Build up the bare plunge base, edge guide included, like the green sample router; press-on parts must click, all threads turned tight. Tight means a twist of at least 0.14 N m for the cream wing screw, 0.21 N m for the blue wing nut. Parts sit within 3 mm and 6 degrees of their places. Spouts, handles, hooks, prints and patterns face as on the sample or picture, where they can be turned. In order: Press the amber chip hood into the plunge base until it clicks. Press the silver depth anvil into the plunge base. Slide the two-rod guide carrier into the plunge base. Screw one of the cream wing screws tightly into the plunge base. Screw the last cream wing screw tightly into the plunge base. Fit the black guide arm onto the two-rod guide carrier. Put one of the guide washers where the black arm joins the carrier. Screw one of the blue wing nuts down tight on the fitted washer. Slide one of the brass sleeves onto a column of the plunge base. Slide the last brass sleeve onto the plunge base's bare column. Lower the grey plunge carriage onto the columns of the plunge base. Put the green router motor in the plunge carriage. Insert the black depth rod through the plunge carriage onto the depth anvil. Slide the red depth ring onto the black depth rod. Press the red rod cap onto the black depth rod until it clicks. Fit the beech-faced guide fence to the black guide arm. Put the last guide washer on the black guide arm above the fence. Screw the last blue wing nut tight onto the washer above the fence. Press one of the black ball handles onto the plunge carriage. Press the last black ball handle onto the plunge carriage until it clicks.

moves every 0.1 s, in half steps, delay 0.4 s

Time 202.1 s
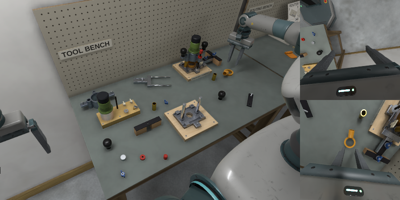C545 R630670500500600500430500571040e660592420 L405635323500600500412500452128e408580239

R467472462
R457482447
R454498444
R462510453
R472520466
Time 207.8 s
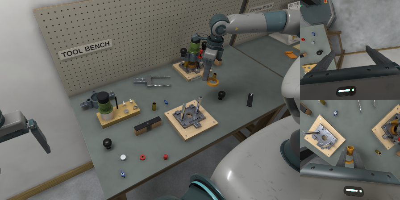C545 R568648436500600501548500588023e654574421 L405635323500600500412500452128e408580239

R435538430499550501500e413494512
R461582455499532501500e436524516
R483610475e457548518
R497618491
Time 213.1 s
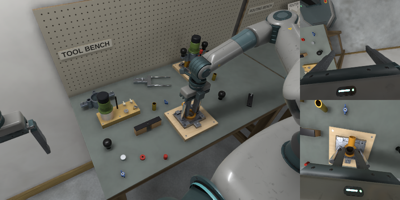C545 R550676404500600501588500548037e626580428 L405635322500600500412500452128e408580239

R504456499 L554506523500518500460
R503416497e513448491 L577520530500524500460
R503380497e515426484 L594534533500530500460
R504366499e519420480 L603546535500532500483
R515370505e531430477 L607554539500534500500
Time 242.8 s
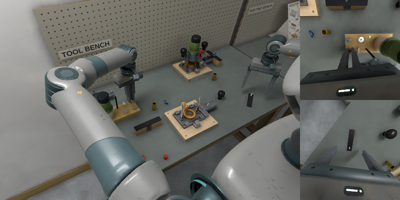C545 R642674442500600500410501544104e704596385 L478672425500600500419500441012e443586349

L619440461500484500500
L623450459500484500500
L626460460500484500500
L628468458499484499500e563466529
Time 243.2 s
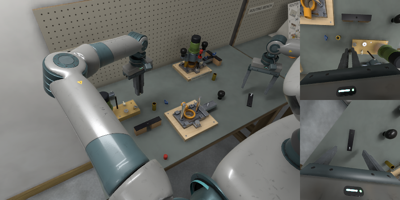C545 R642674442500600500410500544104e704596385 L491657421500600500423500437012e446575349

L630474458499484499500e570468531
L630480458499482499500e575470531
L632486457499482499500
L632490457500482497500
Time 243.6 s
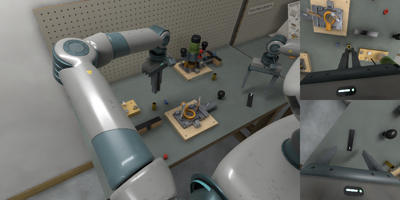C545 R642674442500600500410500544104e704596385 L514649414499600500430500429012e456566353

L630494458501484499500
L630500458501484499500
L629512457499484499500
L623528459499484499500e596504531
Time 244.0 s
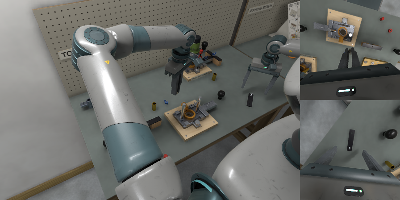C545 R642674442500600500410501544104e704596385 L533647409499600499436499423012e465562357

L589560469499488499500
L552588482
L519602491
L506596495
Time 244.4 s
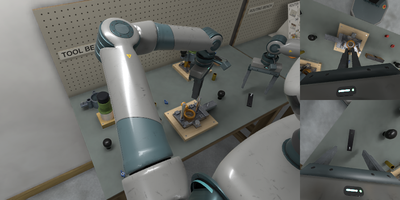C545 R642674442500600500410500544104e704596385 L554647402500600499444499417012e479560362

L500576497
R500498497 L500554497
L500532497
hold
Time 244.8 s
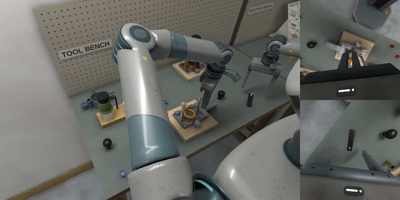C545 R642674442500600500410500544104e703596385 L563661400500600499447499415012e489565366

hold
hold
hold
hold
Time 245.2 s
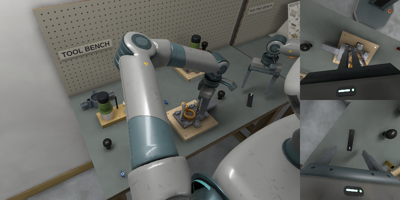C545 R642674442500600500410500544104e704596385 L563670400500600499447499415012e490572368

L501502499e506498500
L503506500503498500500
L503510500
L501508499
L500508497
L499508499
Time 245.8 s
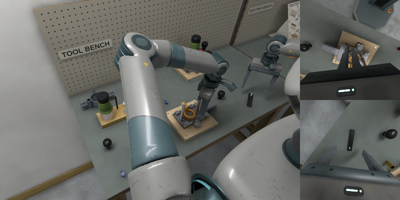C545 R642674442500600500410500544104e704596385 L563671400500600499447499415012e490572369

hold
hold
hold
hold
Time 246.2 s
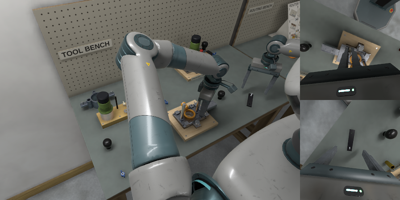C545 R642674442500600500410500544104e704596385 L564673400500600500448500415012e491573369

L499500499501550499500
L499500499501598499500
L497500497501634499500e490530504
L497500497501646499500
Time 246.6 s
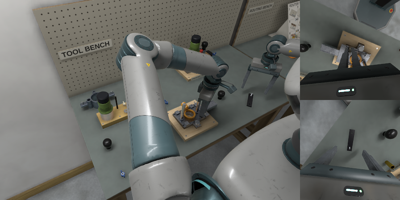C545 R642674442500600500410500544104e704596385 L564673400500600499448500415012e491573369

L497500497501648499500
L497500497501648499500e489528502
L497500497501648499500
L497500497501650499500e494524503
